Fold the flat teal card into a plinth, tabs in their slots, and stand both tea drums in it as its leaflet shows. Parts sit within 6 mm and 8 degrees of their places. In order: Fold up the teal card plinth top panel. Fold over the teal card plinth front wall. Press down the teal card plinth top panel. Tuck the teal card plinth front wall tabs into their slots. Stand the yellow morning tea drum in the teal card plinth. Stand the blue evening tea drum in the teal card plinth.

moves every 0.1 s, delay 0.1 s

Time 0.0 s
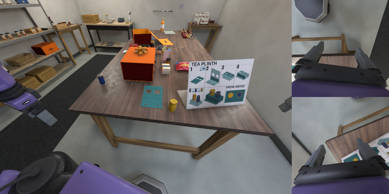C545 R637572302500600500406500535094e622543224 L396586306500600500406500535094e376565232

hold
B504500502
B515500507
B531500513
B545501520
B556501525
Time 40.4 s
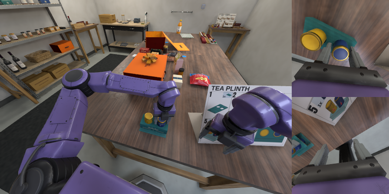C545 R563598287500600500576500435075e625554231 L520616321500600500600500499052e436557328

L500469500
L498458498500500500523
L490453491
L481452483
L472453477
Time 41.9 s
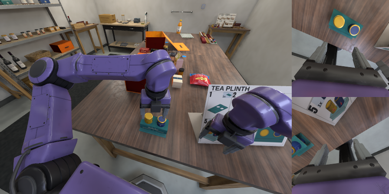C545 R563598287500600500576500435075e625554231 L507587310500600500600500499075e424544320

hold
hold
hold
hold
hold
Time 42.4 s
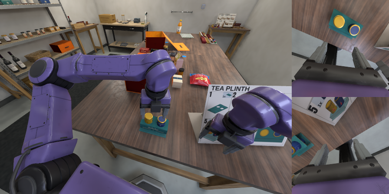C545 R563598287500600500576500436075e625554231 L507587310500600500600500499075e424544320

done
